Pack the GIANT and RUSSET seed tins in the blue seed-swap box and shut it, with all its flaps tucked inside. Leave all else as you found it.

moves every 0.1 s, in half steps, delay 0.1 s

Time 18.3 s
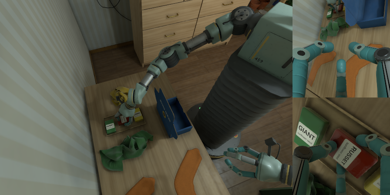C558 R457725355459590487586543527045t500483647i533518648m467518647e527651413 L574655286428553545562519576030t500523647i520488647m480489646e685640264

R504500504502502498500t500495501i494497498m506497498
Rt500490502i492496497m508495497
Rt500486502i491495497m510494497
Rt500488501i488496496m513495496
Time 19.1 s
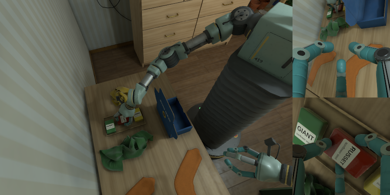C558 R457725356460591488587542526050t500473648i533516647m467516647e527651413 L573655286428553545562519576030t500523647i520488647m480489646e685640264

R507442510t500506499i495501500m505501500
R509426518i492501499m508500499
R511426523i489500498m511500497
R511434525i485499497m514499497
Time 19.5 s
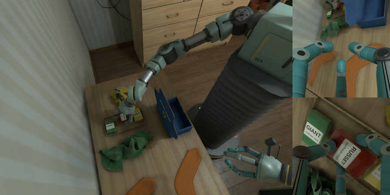C558 R458717357460591488587542526047t500481647i533518648m467518648e525648418 L573655285428553545562519576030t500523647i520488647m480489646e685640264

R511454519i483498496m516499496
R507472512i482498496m518498496
hold
hold
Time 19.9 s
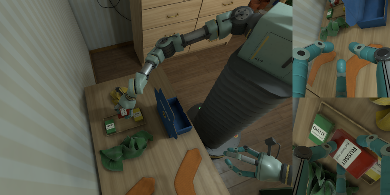C558 R459708360459591488587542526046t500483647i533519647m467519647e523645425 L574655286428553545562519576030t500523647i520488647m480489646e685640264

hold
hold
R515492521500494500500
R530486542500490498500
R550480578500484496500
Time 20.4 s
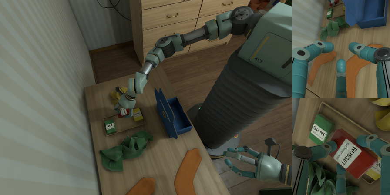C558 R459708360460591488587542527046t500483647i533519647m467519647e523645426 L573655286428553545562519576030t500523647i520488647m480489646e685640264

R563474601502480496500
R574470618502476494500
R578470622502474494500
R580470622504474494500
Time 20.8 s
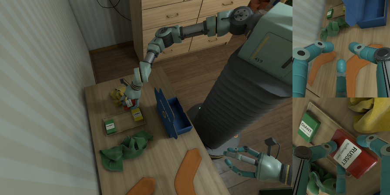C558 R468705375463591484584540536046t500483647i533519647m467519647e523642446 L573655286428553545562519576030t500523647i520488647m480489646e685640264

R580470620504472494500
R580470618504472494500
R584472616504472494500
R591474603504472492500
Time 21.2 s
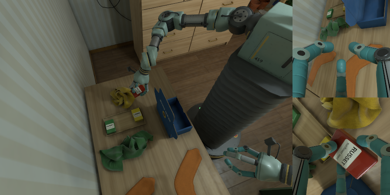C558 R481700394468593481579537549046t500483647i533519647m467519647e529633470 L573655286428553545562519576030t500523647i520488647m480489646e684640264

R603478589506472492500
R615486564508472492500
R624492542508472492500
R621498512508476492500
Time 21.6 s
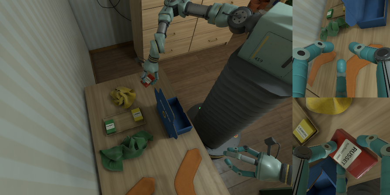C558 R500697411476595479570532564046t500483647i533519647m467519647e538619488 L573655286428553545562519576030t500523647i520488647m480489646e684640264

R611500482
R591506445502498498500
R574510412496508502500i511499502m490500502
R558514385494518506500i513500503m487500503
